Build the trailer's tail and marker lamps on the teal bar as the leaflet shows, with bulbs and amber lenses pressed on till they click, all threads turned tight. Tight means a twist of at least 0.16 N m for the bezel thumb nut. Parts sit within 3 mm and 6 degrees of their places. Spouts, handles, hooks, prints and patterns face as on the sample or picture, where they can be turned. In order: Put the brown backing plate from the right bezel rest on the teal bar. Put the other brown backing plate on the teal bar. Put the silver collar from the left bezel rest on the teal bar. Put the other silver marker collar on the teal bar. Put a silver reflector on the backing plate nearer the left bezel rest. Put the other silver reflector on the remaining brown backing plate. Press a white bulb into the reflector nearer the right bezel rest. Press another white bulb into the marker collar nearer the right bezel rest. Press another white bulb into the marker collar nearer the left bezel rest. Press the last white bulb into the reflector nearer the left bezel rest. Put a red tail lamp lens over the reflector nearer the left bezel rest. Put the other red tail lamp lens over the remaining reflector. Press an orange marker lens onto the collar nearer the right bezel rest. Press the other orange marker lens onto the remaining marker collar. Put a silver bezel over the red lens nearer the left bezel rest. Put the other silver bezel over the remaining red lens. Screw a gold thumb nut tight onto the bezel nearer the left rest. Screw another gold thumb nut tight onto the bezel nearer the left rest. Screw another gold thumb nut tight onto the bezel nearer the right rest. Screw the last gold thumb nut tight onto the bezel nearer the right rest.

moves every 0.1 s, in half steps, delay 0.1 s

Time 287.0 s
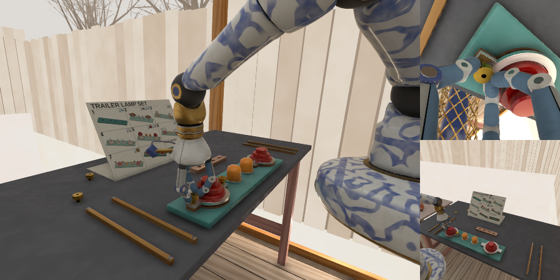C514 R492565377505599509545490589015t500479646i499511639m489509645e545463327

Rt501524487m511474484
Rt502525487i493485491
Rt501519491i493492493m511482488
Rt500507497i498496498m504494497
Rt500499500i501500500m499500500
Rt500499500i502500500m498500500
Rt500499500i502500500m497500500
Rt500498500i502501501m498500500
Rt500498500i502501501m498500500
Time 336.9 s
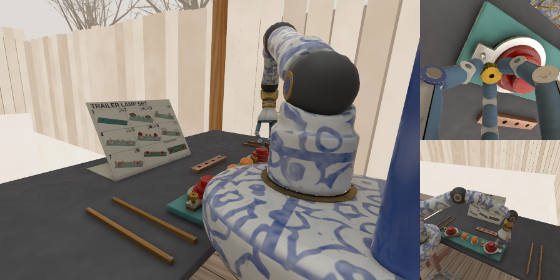C514 R566560482501597477444482419019t500483646i516509646m484509646e550468423

hold
hold
R500500500
R502502502
R504504502500500502500
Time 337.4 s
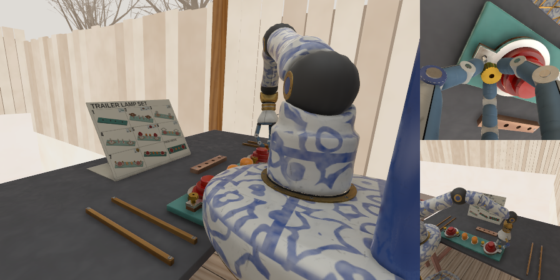C514 R566561483501598478444482419019t500483646i516509646m484509646e550468423

R502508502
R500510500
R500510500
R500510500
R502510500
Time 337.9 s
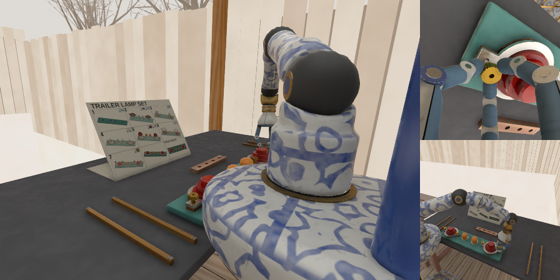C514 R566563483500597478445481419019t500483646i516509646m484509646e550470424

R500510500
R500510500
R500508500
R500504500
R500500500
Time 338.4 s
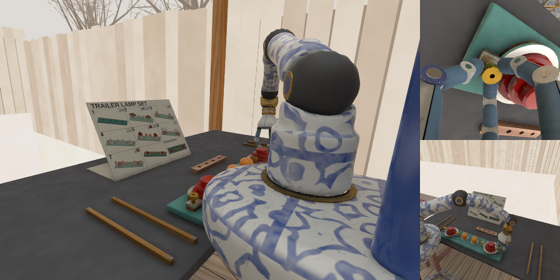C514 R566565483500598478444482419019t500483646i516509646m484509646e550471424

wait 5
Rt500505498i492496497m507495497
Rt500502499i497498499m502498499
Rt500499500i501500500m499500500
Rt500499500i501501500m499501500
Rt500498500i502501500m499501500
Rt500498500i502501500m498501500
Rt500497500i502501500m498501500
Rt500497500m498501500
Rt500497500
Ri501501500m499501500
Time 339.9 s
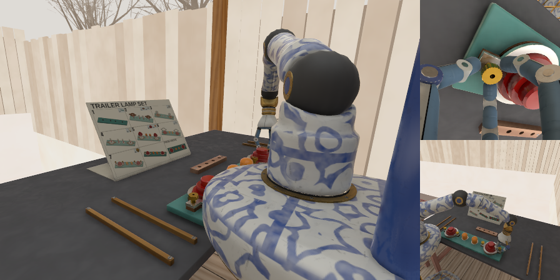C514 R566565483500598478445482419029t500478646i519511646m481511646e550471424

hold
Rt500499500
hold
Rm499500500
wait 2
R500496498508500503500
R500494498516500506500
R502494496517502508500
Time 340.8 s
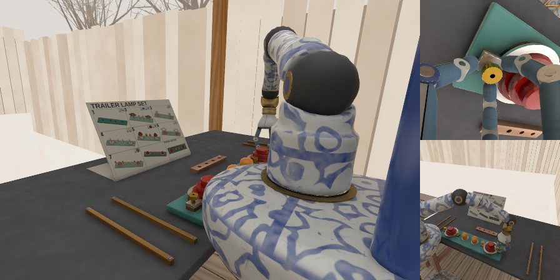C514 R566565483498599483445485418031t500476646i520512646m479512646e551467422

R502494496517502508500
R500496498512500505500
hold
hold
Rt500502500i498499500m502499500
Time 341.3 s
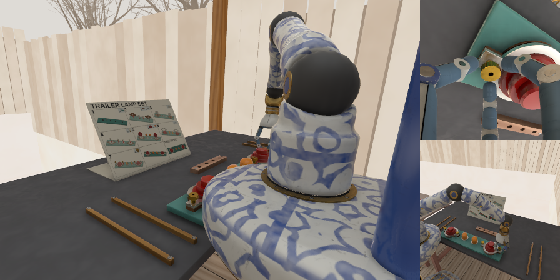C514 R566564483494599491445490417031t500476646i520512646m479512646e553461420

Rt500508500i493496500m507497500
Rt500502500i499499500m501500500
Rt500504498i494496497m506497497
Rt500503500i500499500m503498500
Rt500503501i501500501m499501501
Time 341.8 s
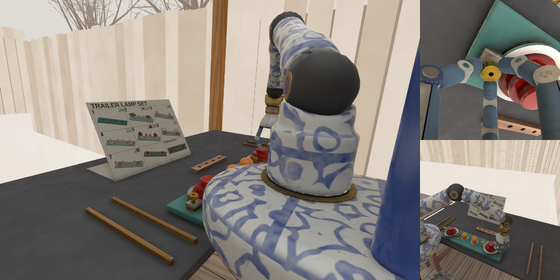C514 R566564483494599491445490417021t500482645i517509646m483510646e553461420

Rt500498501i499499500m500500501
Rt500502498i492496496m506497497
Rt500503497m507496496
Rt500502498i495497497m504497497
Rt500503499i494497497m505497497
Rt500504499i493496497m507497497
Ri492496496
R502498500500508500500t500504498i491495496m508496497
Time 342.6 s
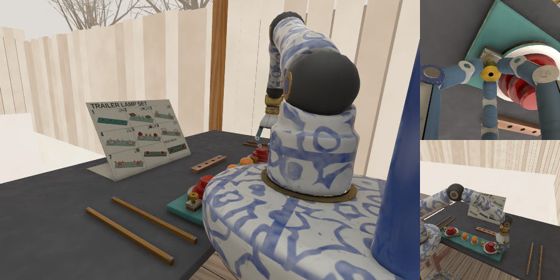C514 R566564483494599491445489417020t500483645i516509646m484509645e553461420

R502498500496550496500t500504498
R502498502495594491500m508496496
R502500502493618489500t500505497i490495495m509495495
R502500502493622489500t500506497i488494494m510494495
R502498502493622489500t500507497i487494493m510493495
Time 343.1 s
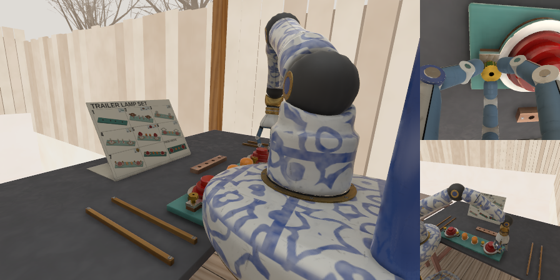C514 R566564483494599491405492471019t500483645i516508646m485510645e548463421

R502498500493622489500i486494493e467510505
R502500500493622489500m508494496
R502500502493622489500
R502498502493622489500
R502500502493622489500i485495493
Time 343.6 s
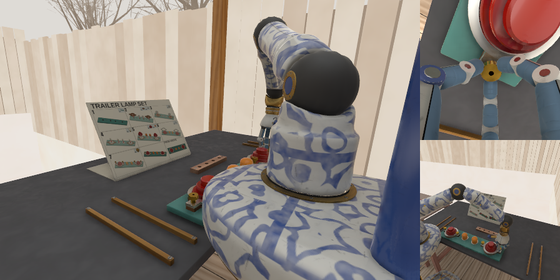C514 R566564483494599491431502573019t500483645i517508646m486508645e540465422

R502500502493622489500e472516503
R502500502493622489500
R502500502493622489500
R502500500493622489500t500509496m507497497
R502500500493622489500e476520504
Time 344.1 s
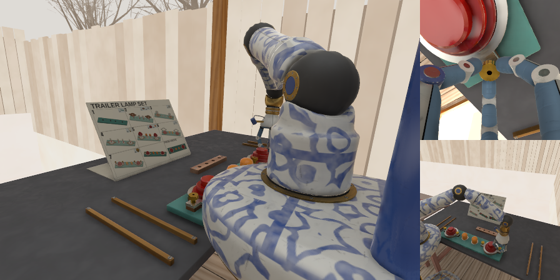C514 R566564483494599491535510593019t500481646i516507645m485507645e534469423

R502500502493622489500
R502500502493622489500t500510495i488497494m509498496
R502500500493622489500
R502500500493622489500e482520502
R502500500493622489500i490496496m511498496
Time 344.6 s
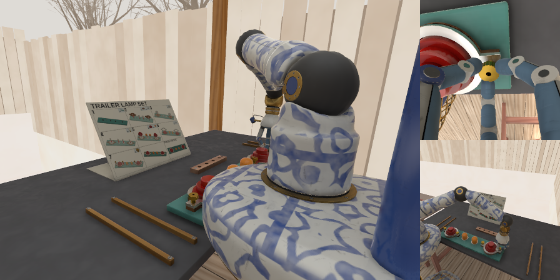C514 R566564483494599491599507509019t500482646i514508644m483507645e529474423

R502500500493622489500
R504500500493622489500i491495496m512498495
R504500500493622489500e486522503
R504500500493622489500
R504500500493622489500i491494495m513497494
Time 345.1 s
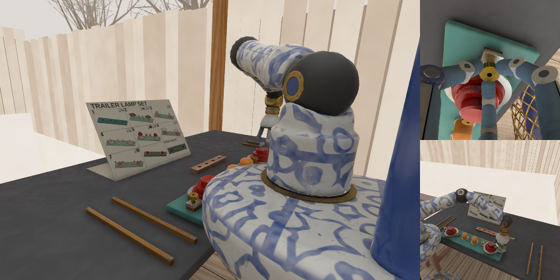C514 R566564483494599491553495415019t500483645i514509645m483508646e525479424

R504500500493614489500t500506498i493495497m510497496
R504494500497574494500t500501500i497498499m503499499e492512501
R502490500t500499500i500500499m499500500
Rt500498500i500500499
R502494500500500500500t500498499i501500499m499500499
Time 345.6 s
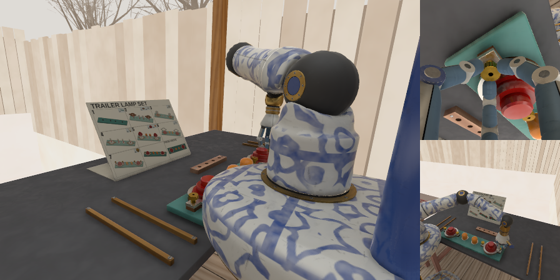C514 R566563483494599492489491401021t500482645i515509645m481509647e523481424

Rt500497500i502501500
Rt500499500m499501500
R500500498500492500500
R500494500502450504500t500498501i502501501m499501500
R500488502505406509500t500497501i503501501m499502500
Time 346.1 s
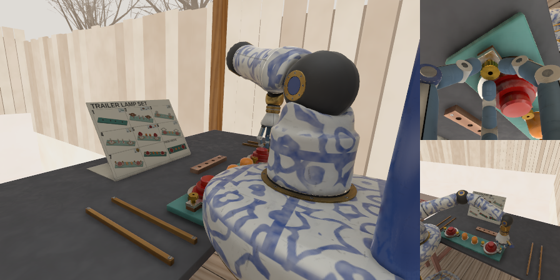C514 R566563483494599491495491401025t500480645i517510645m481510646e524480424

R502490500507384509500t500497501i503501501
R500496500507378509500t500498501e506484497
R498498500507378511500
R500500500507378511500
R502498498507378511500
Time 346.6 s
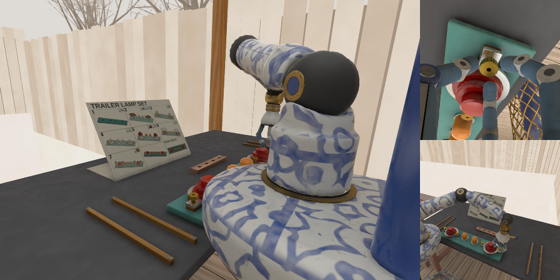C514 R566561483494599491585500447030t500477647i520511646m480512646e527475423

R500498500507378509500
R500500500507378511500e512486497
R500500500507378511500
R500498500507378511500
R500498500507378511500
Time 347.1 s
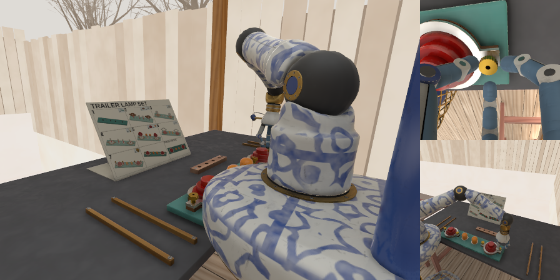C514 R566561483494599492585509552030t500476647i520511646m480512646e532470422

R500500500507378509500
R500500500507378509500
R498500500507378511500e520488498
R500498500507378511500
R500498500507378511500
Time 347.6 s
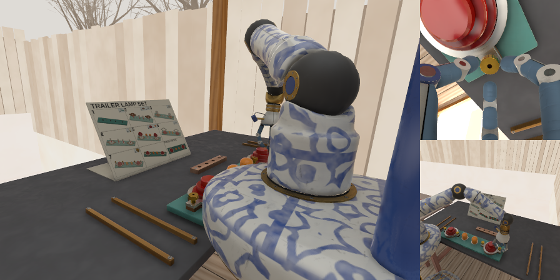C514 R567562483494599492489508599030t500476647i520511646m480512646e538465422

R500498500507378511500
R500500500507378509500
R500500500507378509500e520492498
R500498500507378511500
R500500500507378511500
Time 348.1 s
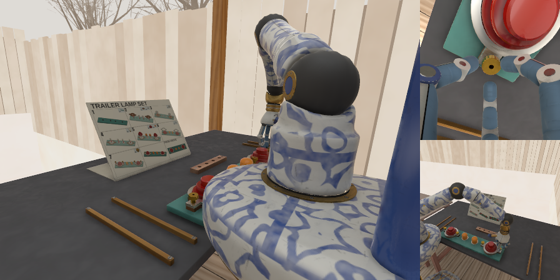C514 R567561483494599491406497534030t500476647i520511646m480512646e545462421

R500506500507378511500
R498512498507380511500t500503500i498499500m501499500
R498514498507380509500t500508500i494496500m506496500
R498512498507386509500t500501500i499500500m501499500e520500498
R500508500505428507500t500505498i494497498m506497498
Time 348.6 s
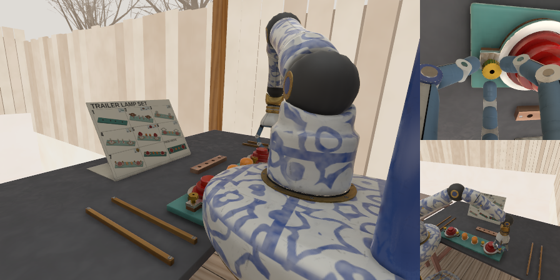C514 R566564483494599491428489432023t500481647i517510646m482510646e552462420

R500504500502472502500t500507496i490494495m511495495
Rt500510495i487492493m514493493
Rt500507497
R502500500500510500500m512494494
R502500500498550496500i488493494
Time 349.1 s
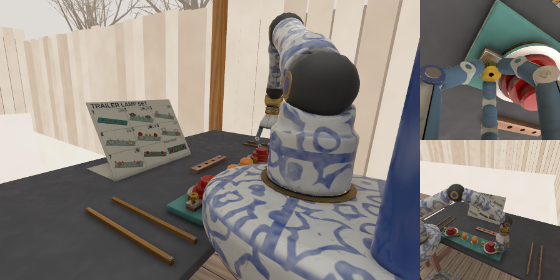C514 R566565483494599491445489418019t500484645i516509645m484509645e552462420

R502500500495594493500
R500500500493618491500
R500500500493622489500
R500500500493622489500e463508504
R500500500493622489500i486494493
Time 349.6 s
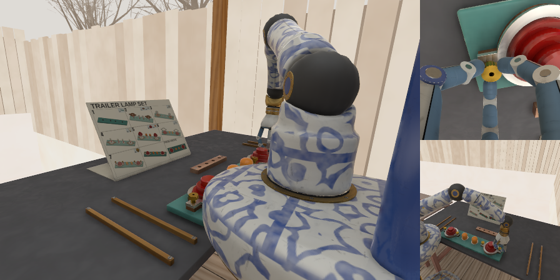C514 R566565483494599492401493492019t500484645i517508646m485509645e546463421

R500500500493622489500
R500500500491622489500t500507497i485496493m509494496
R500500502491622491500
R500500502493622489500
R502500500493622489500e471516505
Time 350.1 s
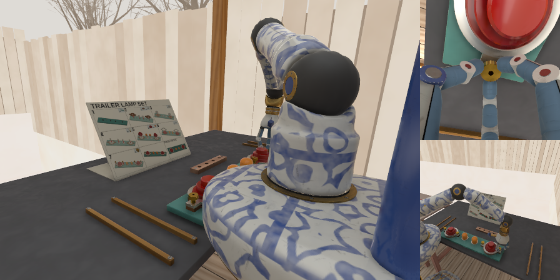C514 R566565483494599491449505586019t500483646i517508646m486508645e539466422

R502500500493622489500
R500502502493622489500
R502500502493622489500t500509495i485497494m508495496
R502500500493622491500
R502502500493622491500t500510495i487498495m509496496e480522504
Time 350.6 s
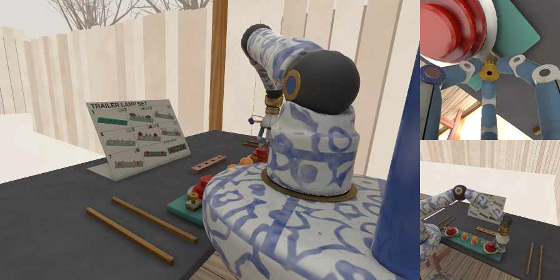C514 R566565483495599491555510583019t500482646i515507645m484506645e533470423

R502502500493622489500
R502500500491622489500
R502502500493622489500
R502502500493622489500t500511495i490496496m512497495
R502500500493622489500e484522502
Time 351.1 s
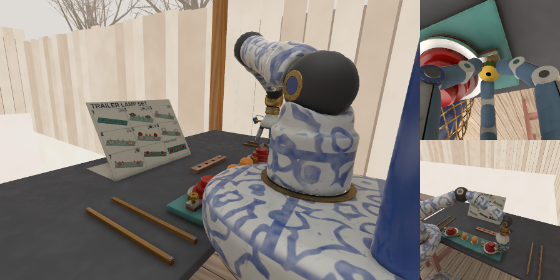C514 R566565483495599491599504487019t500482646i513509645m482506646e528475424

R502502500493622491500
R502502500493622491500
R502502498493622489500t500509496i491494496m514495494e487522505
R502502498491622489500
R502502500493614491500t500506497i494495497m511496495
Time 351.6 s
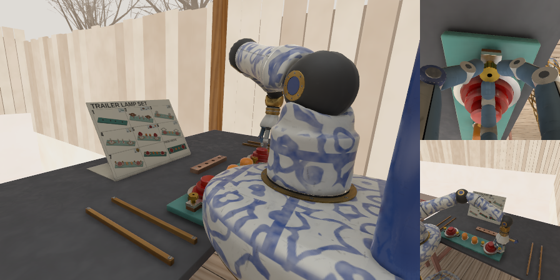C514 R566565483494599491532494405019t500484645i514510645m482508646e524480424

R502496500497572494500t500502499i497498499m503498499
R502492500498528498500t500499500i499500499m499500500
R502492500t500498500i500501499m499500500
Rt500498500i500501499m498500499
Rt500497500i502501499m498501499
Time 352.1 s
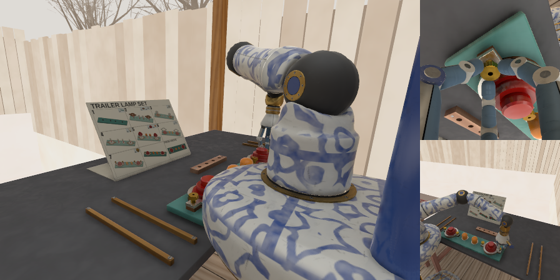C514 R566563483494599492488491401023t500482645i515511645m480509647e524480424

Ri502501500
R500498500500492500500t500497500i503501500m499501500
R500492500502450504500t500497501i503500502m500502501e502498500
R500488500505406507500i503500501
R500490500507382509500t500498501i503500501
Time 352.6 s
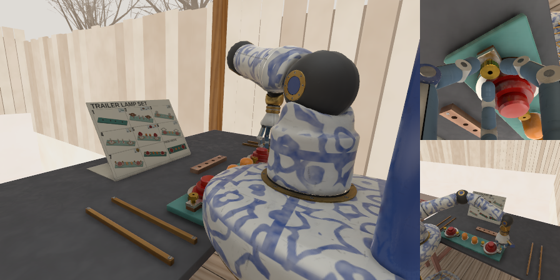C514 R566562483494599491513492401029t500478646i518512646m478511647e524479424

R500494500507378511500m501501500
R500498500507378511500
R500500500507378511500e510486497
R500500500507378511500
R500500500507378511500
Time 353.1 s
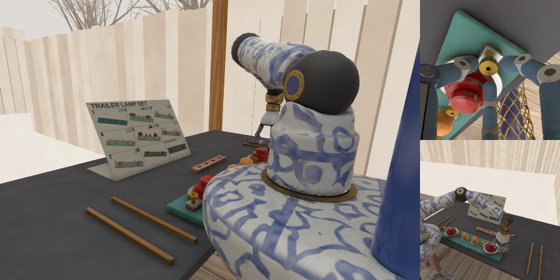C514 R566562483494599491594502467031t500476647i520512646m479512647e528474423

R500498500507378511500
R500498500507378511500
R500500500507378511500e514486497
R502500500507378511500
R500500500507378511500
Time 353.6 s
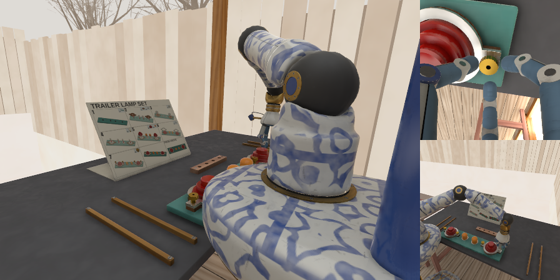C514 R567562483494599491571510570031t500476647i520512646m479512647e533469422

R498498500507378511500
R500498500507378509500
R500498500507378511500
R500500500507378511500e520488496
R500500500507378511500
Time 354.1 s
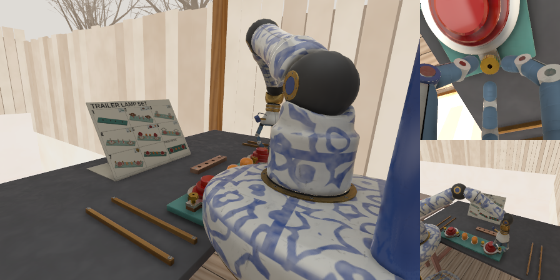C514 R566562483494599491467506594031t500476647i520512646m479512647e539465421

R500500500507378511500
R500498500507380511500
R500498500507380511500
R500500500507378509500e521490494
R500506498509378511500
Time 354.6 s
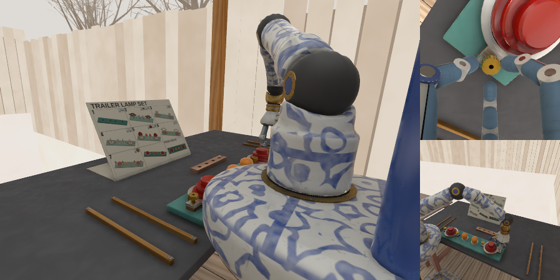C514 R566561483494599491401495513031t500476647i520512646m479512647e546462420

R498512498507378511500t500503500i498499500m503498500
R500514500507378511500t500508500i493496500m505497500
R498514500507386509500t500505500i491495500m505497500
R500508498505428507500t500505500i496498500m505497500
Rt500501500i498498499m503499499
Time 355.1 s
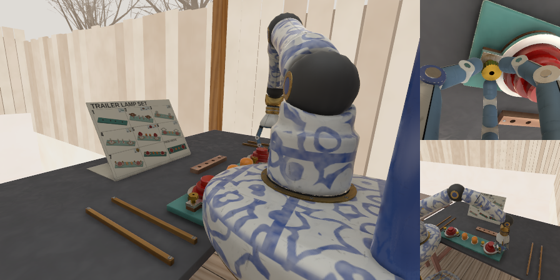C514 R566565483494599491441489420021t500482647i516510647m483510647e553462420

R500502500500496500500t500505498i494496496m508496496
Rt500507496i490493494m511494493
R500500500500508500500i491494495m511495495
R498500500498550496500e480500502
R498500500495594491500
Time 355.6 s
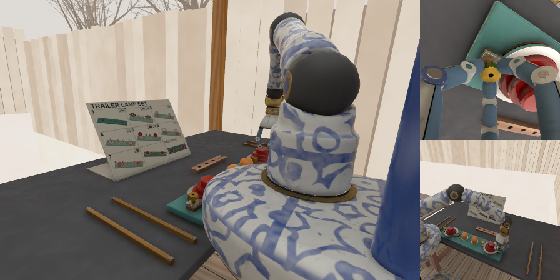C514 R566565483494599491440489421019t500484646i515509646m484509647e552462420

R498500500493618489500i490495495m510494495
R500500500493622489500t500508496i488495494m510493494
R500500500493622491500t500509496i486495493m511492493
R500500500493622491500t500510496i485495493m512492494e467512505
R500500500491622489500m511492494
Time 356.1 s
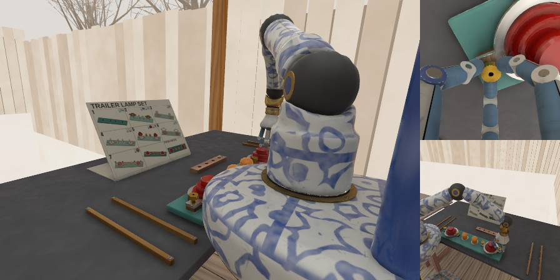C514 R566565482494599492401495515018t500484646i516508646m485509646e544464421

R500500500491622489500
R500500502493622489500
R500500500493622489500
R500500500493622489500
R502500500493622491500e475520506
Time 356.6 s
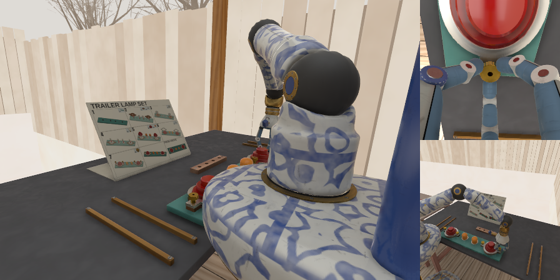C514 R566565482494599491469506595018t500483647i516507646m485508646e537467422

R502500500493622491500
R502500500493622489500i486497494
R502500500491622489500
R502500500491622489500t500512494m511494495
R502502500493622489500
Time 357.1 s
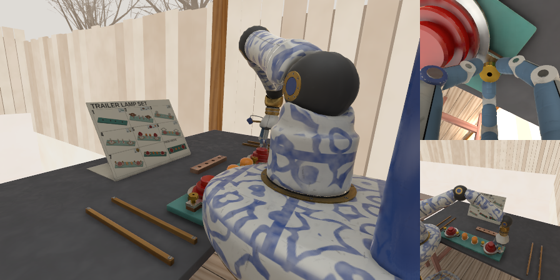C514 R566565483494599491572510569018t500483647i515508646m484508646e531472423

R502500498493622489500e480520504
R502500498493622491500i489496495m513494494
R502502498493622489500
R502500498493622489500
R502500498491622489500e486524503
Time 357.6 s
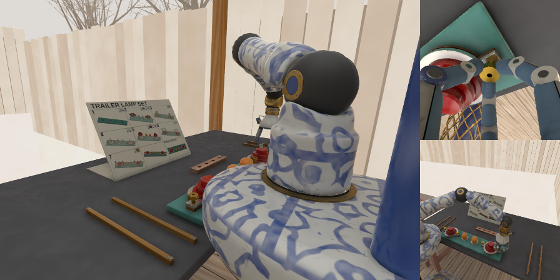C514 R566565483494600492594502465018t500483646i514508645m483508647e527476424

R502502498493622491500
R502502498493622491500
R502500496493622489500m514493493e488520503
R500500498493614489500t500508496i492497497m511495495
R500496498495572493500t500503499i497499499m504498498
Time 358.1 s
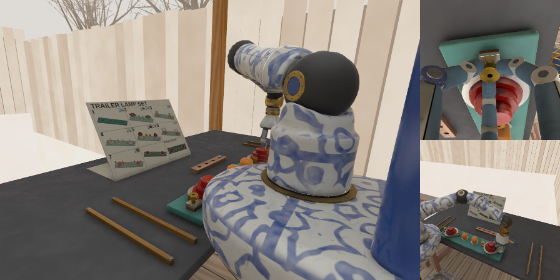C514 R566565483495600492511492401018t500484646i514509645m483508647e523481424

R500490498498528500500t500499500i500500499m499500500
Rt500499500i500500499
R500494500500500500500t500498500i501501500m499501500
R500498500t500498500i502501500m498501500
Rt500497500i503502500m497502500
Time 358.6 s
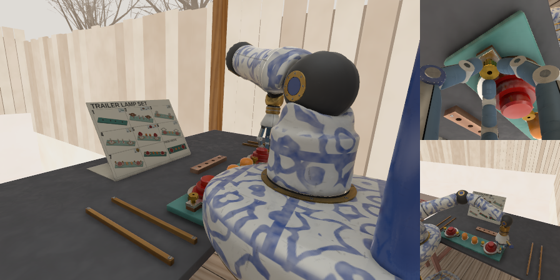C514 R566564483494599492489491401023t500481647i516509646m482509647e523481424

Rt500497500
Rt500497500i503502501
R500498500500492500500m500501500
R500492500502450504500
R500486502505406509500e508484499
